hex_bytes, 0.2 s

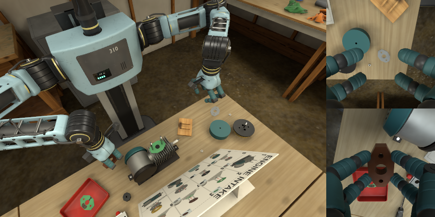R -231 564 213, 0 100 0, 84 0 -54, 24, tips 19 -19 130, 19 21 130, -19 21 130, -19 -20 130. L 136 507 440, 0 100 0, -54 0 84, 38, tips 19 27 112, 19 -27 112, -19 -27 111, -19 27 112. Base. Camera 723, -5 79 61, 100 7 0

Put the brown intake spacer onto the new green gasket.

99C92D6DB80381793FEAA800800800800800800800800800800800800800800800800800800A91800800800800800800800800800800800800800800800
